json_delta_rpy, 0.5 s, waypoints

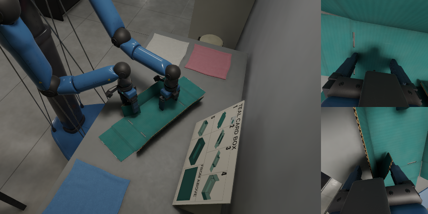R 409 -66 48, 14 -7 -99, 88 -44 16, 79. L 581 51 15, 1 0 -100, -47 -88 0, 94. Base. Camera 721 -658 934, -15 58 -80, 94 33 6

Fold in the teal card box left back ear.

{"right": {"position": {"x": 5.5, "y": -0.6, "z": -1.5}, "rotation": {"roll": -0.4, "pitch": 0.3, "yaw": 0.0}, "grip": 0.78}, "left": {"position": {"x": -5.6, "y": 1.7, "z": -24.2}, "rotation": {"roll": 0.3, "pitch": 0.6, "yaw": -0.9}}, "base": {"forward": 0.0, "left": 0.1, "turn_left": 0.0}}
